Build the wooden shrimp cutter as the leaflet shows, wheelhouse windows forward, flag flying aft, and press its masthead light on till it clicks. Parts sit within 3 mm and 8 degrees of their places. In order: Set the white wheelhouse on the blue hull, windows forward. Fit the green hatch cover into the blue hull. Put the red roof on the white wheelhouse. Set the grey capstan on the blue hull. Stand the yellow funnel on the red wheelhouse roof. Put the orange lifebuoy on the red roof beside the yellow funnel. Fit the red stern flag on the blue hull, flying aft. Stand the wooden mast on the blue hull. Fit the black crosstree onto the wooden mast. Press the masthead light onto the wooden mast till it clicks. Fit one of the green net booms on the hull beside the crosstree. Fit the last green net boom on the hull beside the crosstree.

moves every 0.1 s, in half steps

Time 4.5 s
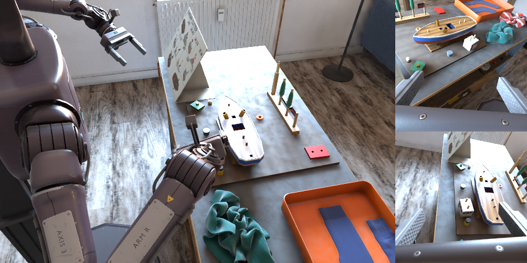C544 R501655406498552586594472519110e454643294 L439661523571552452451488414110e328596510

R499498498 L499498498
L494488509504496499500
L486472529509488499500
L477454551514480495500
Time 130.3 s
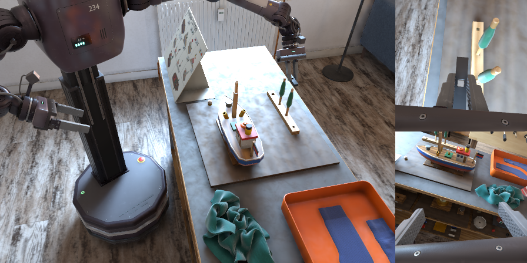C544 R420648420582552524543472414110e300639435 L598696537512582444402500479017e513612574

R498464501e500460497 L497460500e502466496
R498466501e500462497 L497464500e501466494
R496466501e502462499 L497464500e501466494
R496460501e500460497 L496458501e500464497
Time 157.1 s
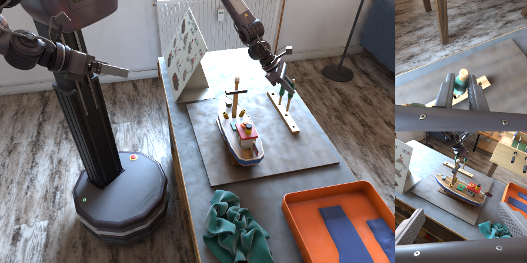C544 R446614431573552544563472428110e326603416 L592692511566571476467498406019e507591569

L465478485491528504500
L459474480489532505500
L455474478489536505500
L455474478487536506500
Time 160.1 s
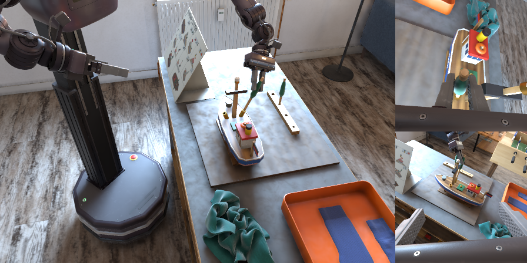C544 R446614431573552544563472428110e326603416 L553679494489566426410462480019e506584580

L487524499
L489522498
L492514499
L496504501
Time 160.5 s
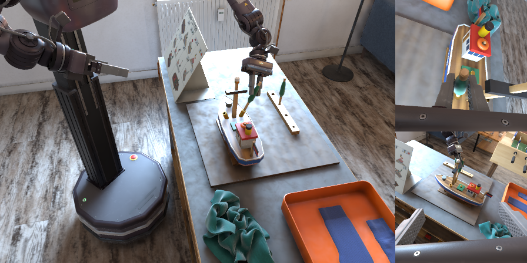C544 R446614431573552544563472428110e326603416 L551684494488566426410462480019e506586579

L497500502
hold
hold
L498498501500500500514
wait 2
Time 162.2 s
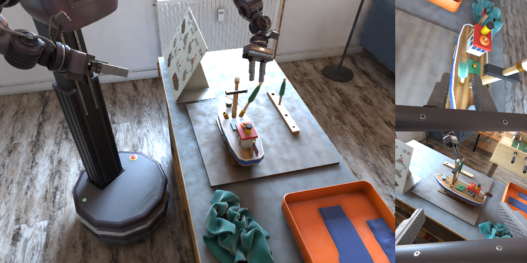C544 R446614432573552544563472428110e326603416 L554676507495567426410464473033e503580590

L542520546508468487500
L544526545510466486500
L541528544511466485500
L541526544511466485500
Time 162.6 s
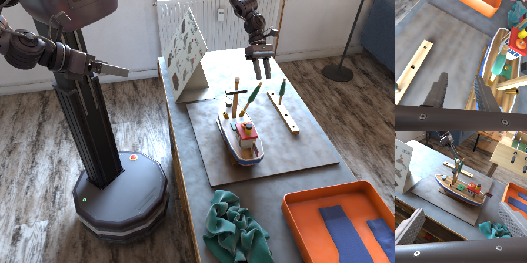C544 R446614431573552544563472428110e326603416 L564682517520572433417476450039e501581596

L541526547512466486500
L541526547512466489500
L541526547513466491500
L539524546515466490500
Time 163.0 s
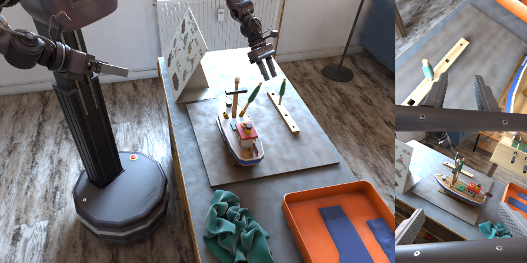C544 R446614432573552544563472428110e326603416 L573688527542575448431489428039e500583596

L536524541514470492500e509508479
L530522533511476495500e514508471
L525520519508484494500e509516474
L519518509505490497500e507518475
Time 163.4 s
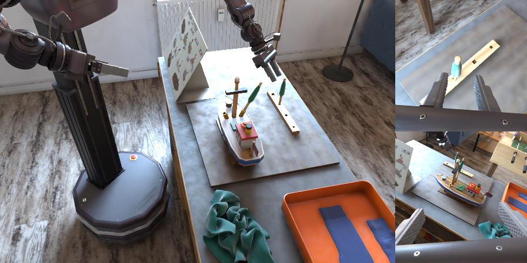C544 R446614431573552544563472428110e326603416 L581693534554576463445498416039e502585592

L508512504
L501502502502498499500
hold
L496496501500500500500
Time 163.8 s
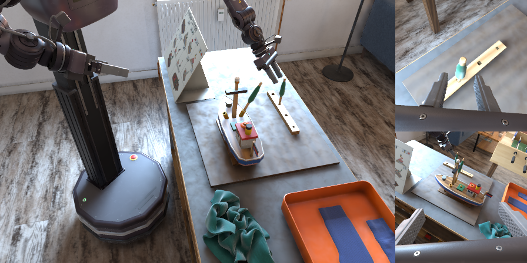C544 R446614432573552544563472428110e326603416 L582695535555576466448500415039e502586590

L500500500
L510514493
L518528487
L523534484
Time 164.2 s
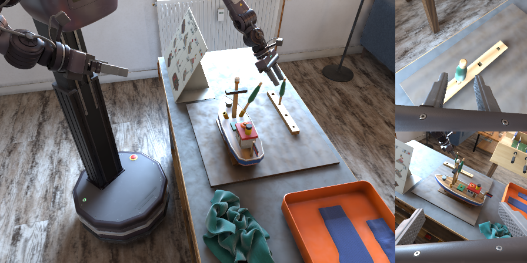C544 R446614432573552544563472428110e326603416 L585698533555576466447499415039e503589586

L523532484502500499461
L515522487
L509512491
L503504498
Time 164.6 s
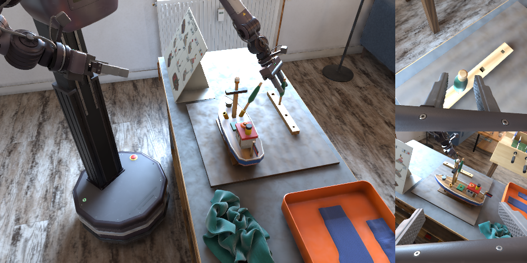C544 R446614431573552544563472428110e326603416 L589704531555577466447500415038e504595578

L498500501
hold
hold
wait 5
L498498504
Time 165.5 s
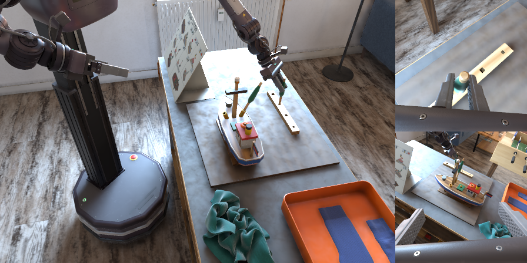C544 R446614431573552544563472428110e326603416 L589704530555576466447500415019e504596578

hold
hold
hold
L500486503
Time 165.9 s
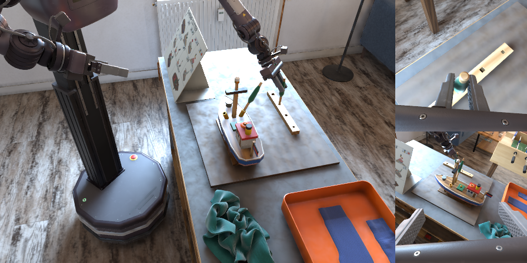C544 R446614431573552544563472428110e326603416 L589704530555576466447500415019e504596578

L500472503
L500460503500500500500
L498458501
L498460501
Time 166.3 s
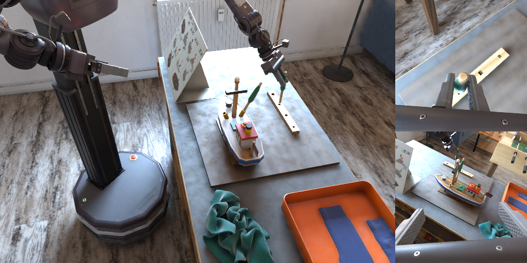C544 R446614432573552544563472428110e326603416 L589696531555577466448500415019e504590582

L497468500
L497480500
hold
hold
hold
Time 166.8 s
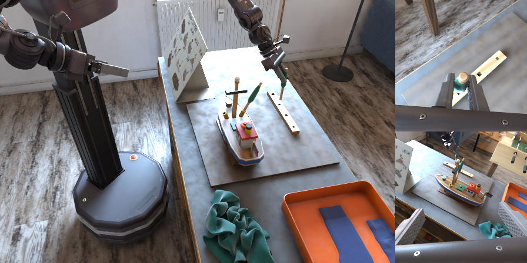C544 R446614432573552544563472428110e326603416 L589693531555577466447500415019e504588585

L497498500
hold
L496498498
hold
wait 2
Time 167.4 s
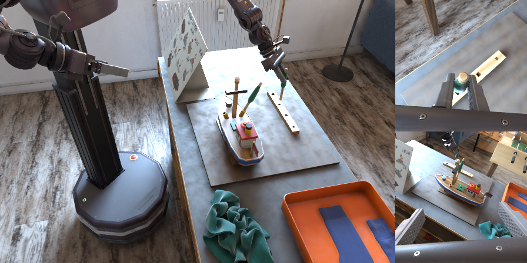C544 R446614432573552544563472428110e326603416 L589693530555577466447500415019e504588585

L477488494503506498500
L450480488505512497500
L426470486507518495500
L411464482508522494500
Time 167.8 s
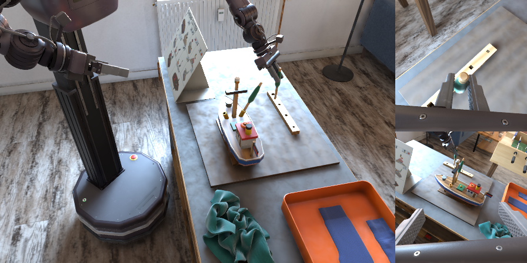C544 R446614431573552544563472428110e326603416 L580690528553577464441504420019e503583591

L405462479509526491500
L403464477509526491500
L403466477509526491500
L404466475509526491500
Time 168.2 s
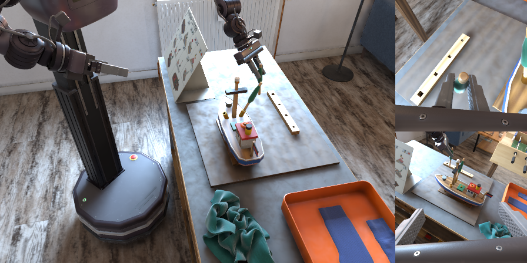C544 R446614432573552544563472428110e326603416 L559682523551576459427514433019e497578602

L403470470506524491500
L404472467506524491500e478504528
L404476465508526490500
L406480461508526490500
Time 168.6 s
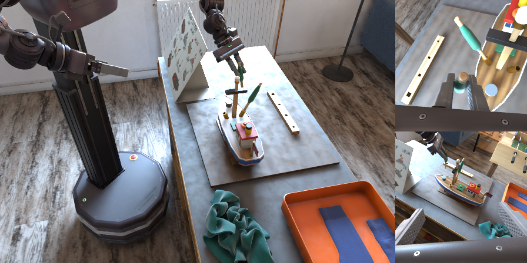C544 R446614432573552544563472428110e326602416 L538676516548575454417523449019e492578609

L413484449505524489500
L417488438503524490500
L428490426503524490500
L443490418503522490500e539512441
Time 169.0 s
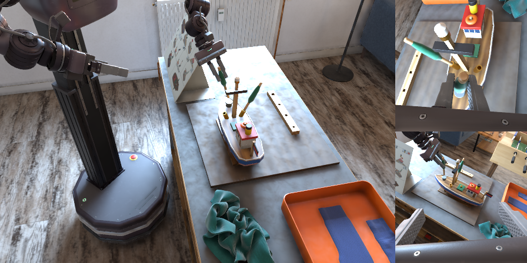C544 R446614431573552544563472428110e326602416 L520673502545573448411531466019e496580604

L457494425503520490500e537512435
L470500436501516492500e530512442
L482506454499512496500e522510451
L491512470500508497500e515510462
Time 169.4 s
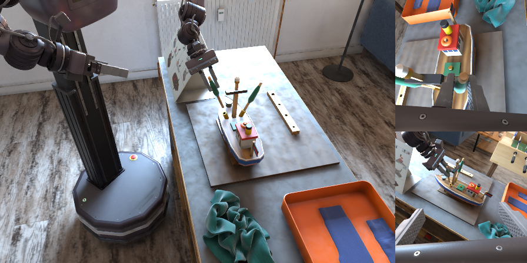C544 R446614431573552544563472427110e326603416 L513673488543571444410537478019e502582592

L498516487
L503518498
L504510502
hold
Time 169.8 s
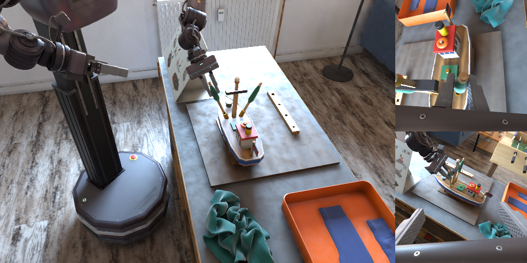C544 R446614431573552544563472428110e326603416 L514677486542571444410537479019e503584589

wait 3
L500500503
hold
L501500504
L498500504
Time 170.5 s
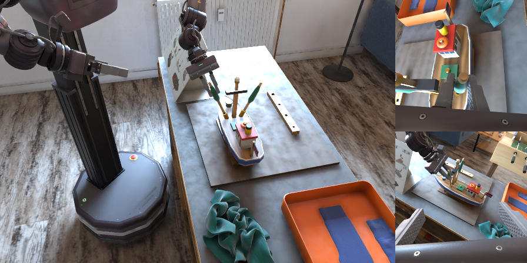C544 R446614431573552544563472428110e326603416 L514677486542571444409537480019e503584589

hold
hold
L500502500
L503506500
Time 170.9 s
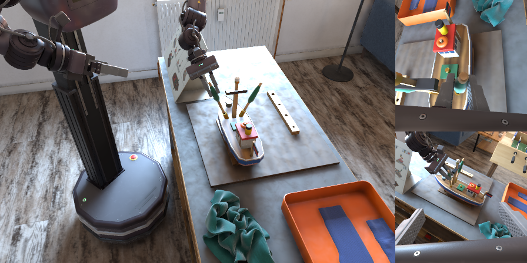C544 R446614431573552544563472428110e326603416 L514677486542571444410537480019e503584589

L503510500
L502512503
L506520505
L511526505
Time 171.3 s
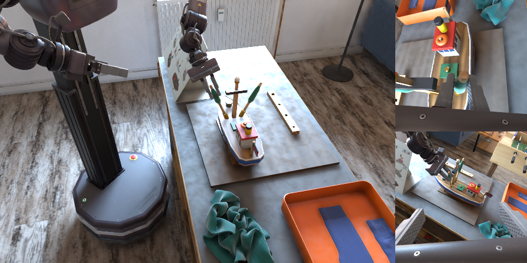C544 R446614431573552544563472428110e326603416 L515681486542571444410537480019e504586587

L508522504
L504514502
L501506502
hold
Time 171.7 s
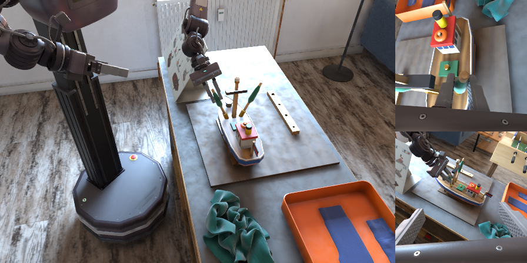C544 R446614431573552544563472428110e326603416 L517684486542571444410537480019e504587586

hold
L500500503501500502514
hold
hold
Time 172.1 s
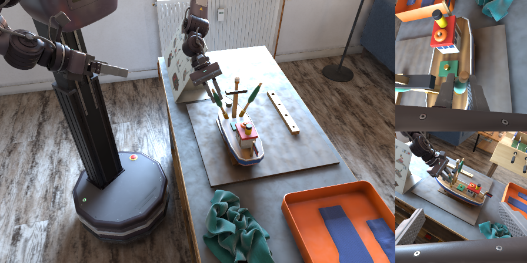C544 R446614431573552544563472428110e326603416 L517684486542571444409537480019e504587586

hold
hold
hold
hold
hold
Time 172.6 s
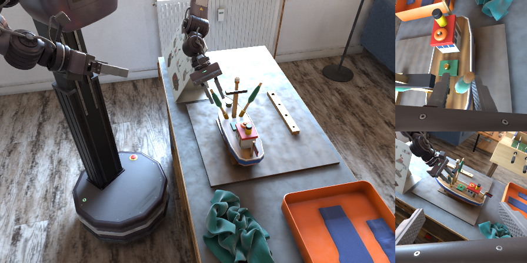C544 R446614431573552544563472428110e326603416 L517685486542572444409537480033e504587586

L491486511
L483474521
L477464531
L475454537499500498540
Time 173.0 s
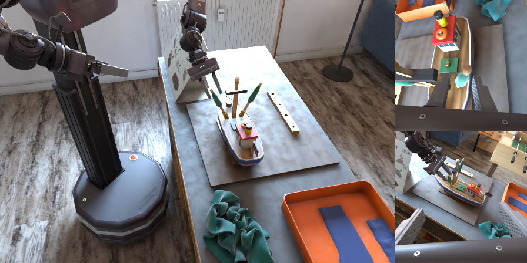C544 R446614431573552544563472428110e326603416 L514680490542572444409537480033e502585592

L481446543500500500540
L492438545500500500540
L505432548500500500540
L513428550500500500540
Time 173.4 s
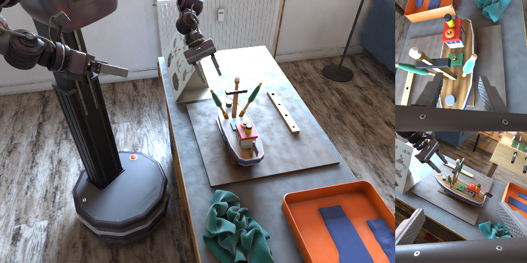C544 R446614431573552544563472428110e326603416 L512666500542571444409537480060e494578607

L514434544500500500540
L513446535500500500537
L508462526
L505474518
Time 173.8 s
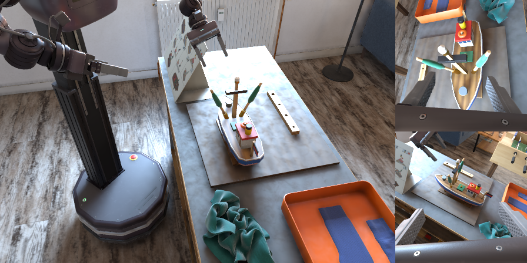C544 R446614432573552544563472428110e326602416 L515655508542571444409537480082e483575618

L503486508
hold
hold
hold
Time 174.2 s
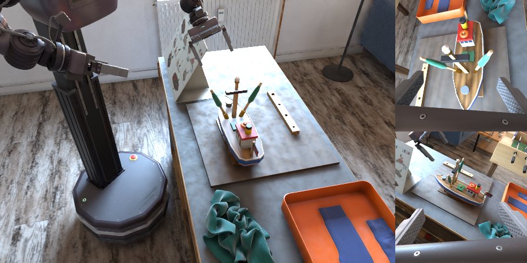C544 R446614431573552544563472428110e326602416 L515653509542572444409537480110e482574619

hold
hold
hold
hold
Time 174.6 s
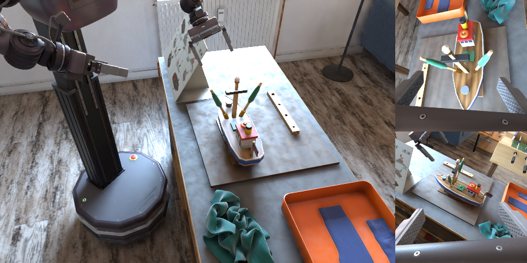C544 R446614431573552544563472428110e326602416 L515653509542571444409537480110e482574619

hold
hold
hold
hold
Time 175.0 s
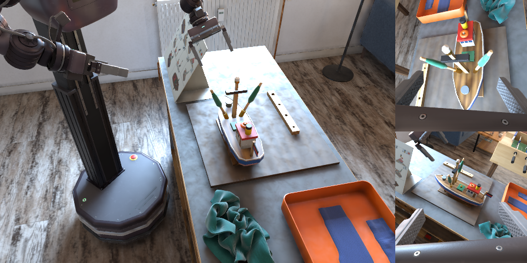C544 R446614431573552544563472428110e326602416 L515653509542572444409537480110e482574619

done
